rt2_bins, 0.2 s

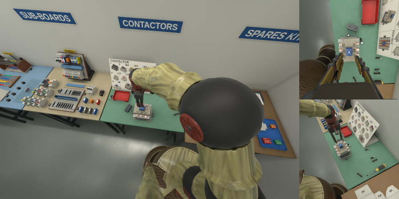R 324 429 241, 0 0 -100, 95 30 0, 42. Camera 33 225 933, 43 20 -88, 43 -90 0

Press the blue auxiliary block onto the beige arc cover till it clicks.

1 128 128 128 128 128 128 174
